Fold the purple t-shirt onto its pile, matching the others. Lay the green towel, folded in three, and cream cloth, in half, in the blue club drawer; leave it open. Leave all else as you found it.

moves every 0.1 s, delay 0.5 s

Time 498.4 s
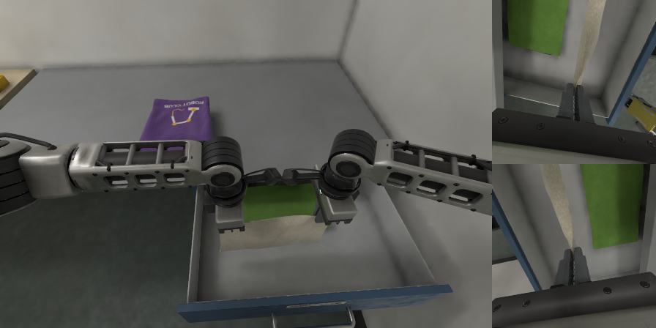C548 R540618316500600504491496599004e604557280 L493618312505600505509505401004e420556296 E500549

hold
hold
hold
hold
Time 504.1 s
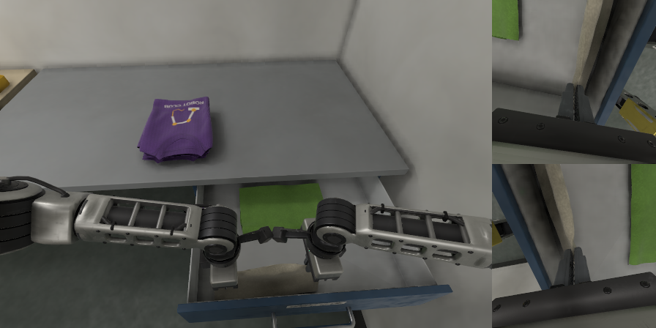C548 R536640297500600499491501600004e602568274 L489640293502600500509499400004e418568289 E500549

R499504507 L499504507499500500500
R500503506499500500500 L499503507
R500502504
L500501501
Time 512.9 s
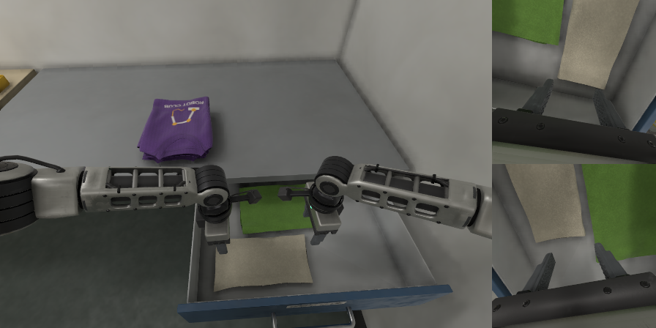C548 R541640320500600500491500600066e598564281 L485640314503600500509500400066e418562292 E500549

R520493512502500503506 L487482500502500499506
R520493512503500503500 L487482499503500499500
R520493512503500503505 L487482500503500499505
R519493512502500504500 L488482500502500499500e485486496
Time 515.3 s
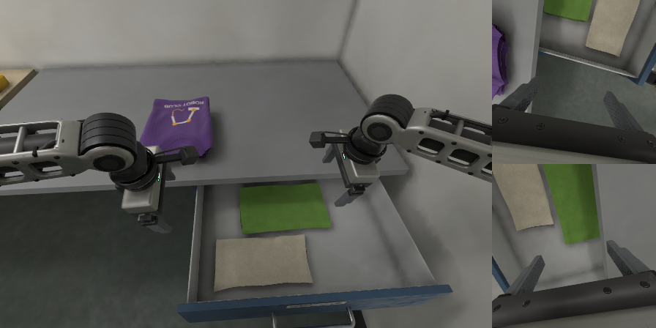C548 R549606335492598519492480598108e609549279 L458602317506598521508520402107e387540279 E500549

L498497501
hold
hold
hold
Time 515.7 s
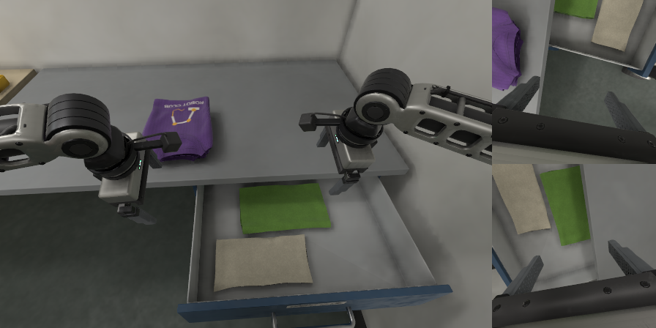C548 R544596336494597523491476597108e607546283 L453595318506597524508523403107e384536275 E500549

B492500500
L500500500 B477500500
B461500500
R500498497501500500500 B450500500
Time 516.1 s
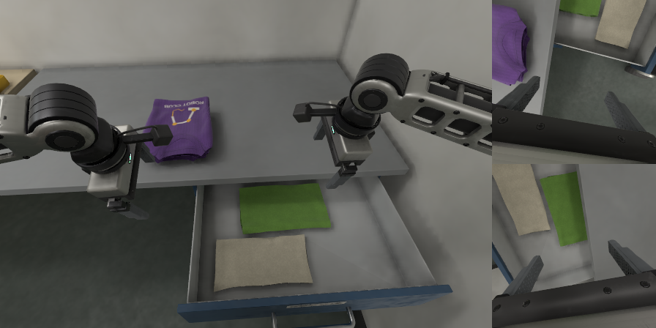C548 R541592336495597524491476597108e605545285 L451592318505597526508525404107e383535273 E500549

B445500501
B446500501
B452500500
R500500500 B464500500
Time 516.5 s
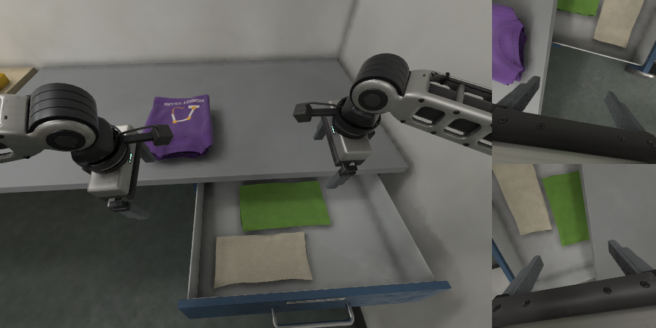C549 R542593336495597523491476597108e605545284 L451593318505597525508525403107e383535272 E500549

B480500500
hold
hold
hold
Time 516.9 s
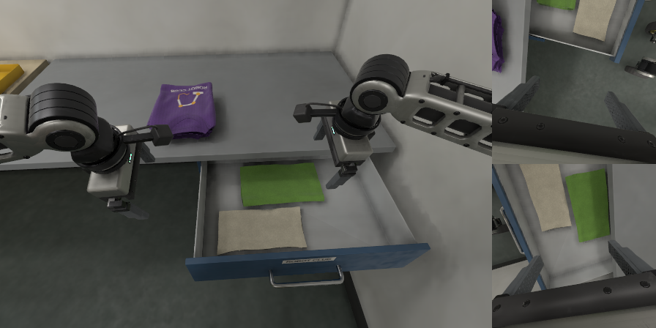C548 R542592336495597524491475597108e606545283 L451592319505596526508525404107e383535271 E500549

hold
hold
hold
hold
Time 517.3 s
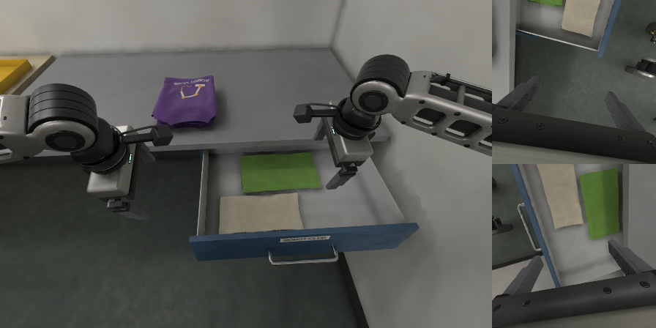C548 R542592336495597524491475596108e606545285 L451592319505596526508525404107e383535274 E500549

hold
hold
hold
hold
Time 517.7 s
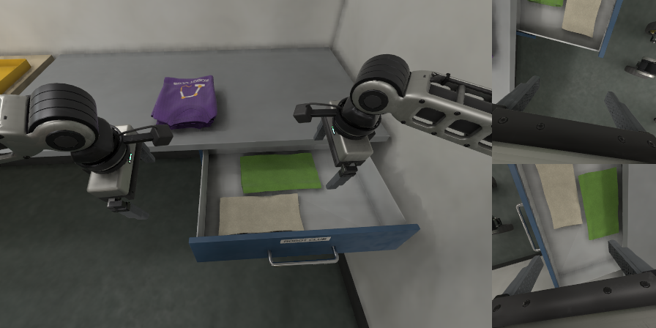C548 R542592336495597524491475597108e605545285 L451592319505597526508525404107e383535274 E500549

hold
hold
hold
hold
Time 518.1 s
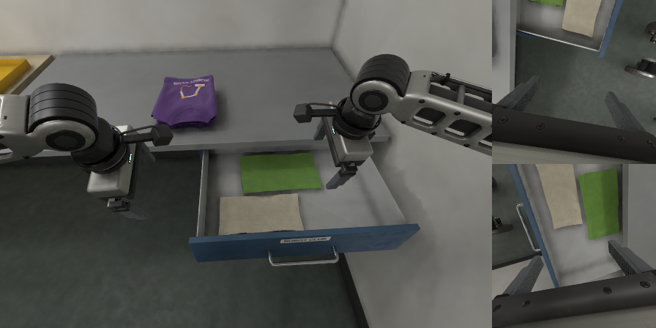C548 R542592336495597524491475597108e605545285 L451592318505597526508525404107e383535274 E500549

hold
hold
hold
hold
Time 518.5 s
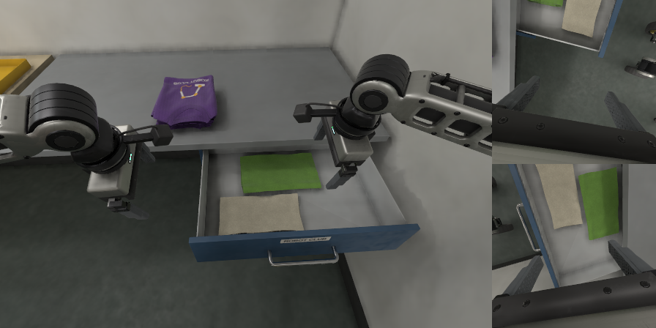C548 R542592336495597524491475597108e605545285 L451592318505597526508525404107e383535274 E500549

done
